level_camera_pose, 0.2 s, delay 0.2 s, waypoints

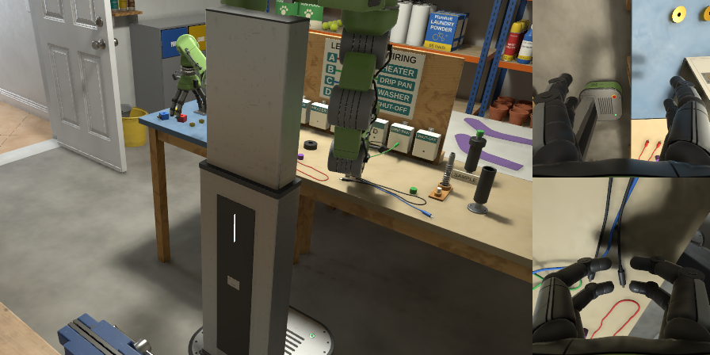R 349 715 1437, 2 100 7, -32 7 -94, 21, tips 18 -18 131, 18 19 130, -18 18 131, -18 -18 131. L -279 617 1759, 0 100 0, 65 0 76, 126, tips 18 74 147, 18 -74 147, -18 -74 147, -18 74 147. Base. Camera 746, 2 46 89, 100 -5 0
R587679609502600507468507406021t500500500i500500500m500500500r500500500 L430654690500600500565500576126t500500500i500500500m500500500r500500500 B500500500

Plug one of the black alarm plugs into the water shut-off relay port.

R587687609502600508468508406022i500501500 L430654690500600500566500575126 B500501500
